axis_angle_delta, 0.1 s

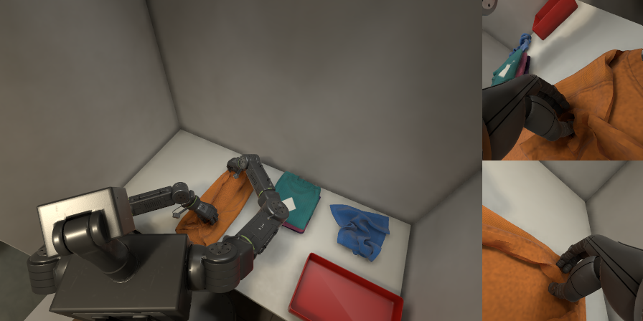R 636 -224 24, 2 2 -100, 74 67 3, 25, tips 13 21 105, 18 59 106, 4 58 105, -11 59 102, -24 61 92. L 371 -117 26, -1 -4 -100, 30 95 -4, 20, tips 12 -23 104, 18 -55 105, 3 -55 105, -11 -56 102, -24 -57 92. Base. Camera -119 -267 1069, 62 0 -78, -1 -100 -1

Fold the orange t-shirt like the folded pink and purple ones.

right position: -1.1 -1.7 0.0; gripper: 2.5; thumb: 0.0 -0.1 0.0; index: 0.0 0.0 0.0; middle: 0.0 0.0 0.0; ring: 0.0 0.0 0.0; little: 0.0 0.0 0.0
left position: -0.9 -2.1 -0.1; rotation: 0.02 0.02 -1.00 2.5; gripper: 2.1; thumb: 0.0 0.0 0.0; index: 0.0 -0.1 0.0; middle: 0.0 -0.1 0.0; ring: 0.0 -0.1 0.0; little: 0.0 -0.1 0.0
base: 0.0 0.0 0.0
